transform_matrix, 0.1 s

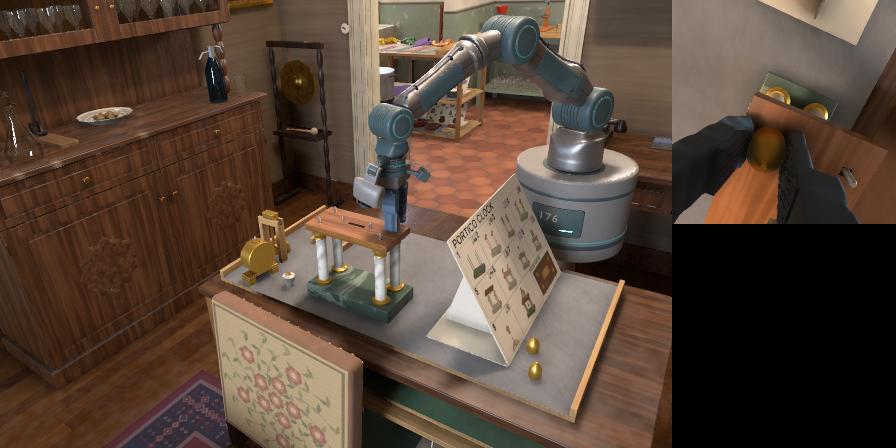R 680 -257 235, 0 0 -100, 99 11 0, 24. Base. Camera 1617 285 796, -71 -54 -45, -58 81 -6
matrix: -0.107 0.994 0.001 0.680 0.994 0.107 0.005 -0.257 0.004 0.001 -1.000 0.235; gripper: 0.024
base: 0.000 0.000 0.000

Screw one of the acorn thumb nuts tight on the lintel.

matrix: 0.197 0.980 0.001 0.680 0.980 -0.197 0.005 -0.261 0.005 0.000 -1.000 0.235; gripper: 0.013
